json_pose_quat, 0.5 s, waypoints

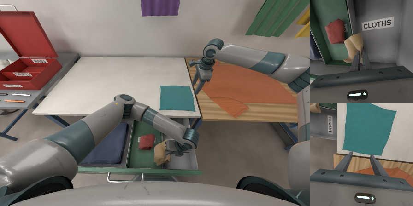R 637 -263 313, 9 0 -100, 100 0 9, 70. L 294 -85 85, 0 27 -96, 0 -96 -27, 8. Base. Head 0 51. Camera 131 -2 793, 62 0 -78, 0 -100 0
{"right": {"position": [0.637, -0.263, 0.313], "rotation": [0.030, 0.708, 0.705, 0.031], "gripper": 0.070}, "left": {"position": [0.294, -0.085, 0.085], "rotation": [0.134, -0.991, -0.001, 0.001], "gripper": 0.008}, "base": [0.000, 0.000, 0.000], "head": [0.001, 0.898]}

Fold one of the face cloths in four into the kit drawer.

{"right": {"rotation": [0.030, 0.708, 0.704, 0.031]}, "left": {"position": [0.295, -0.123, 0.066], "rotation": [0.133, -0.991, -0.001, 0.000], "gripper": 0.005}}
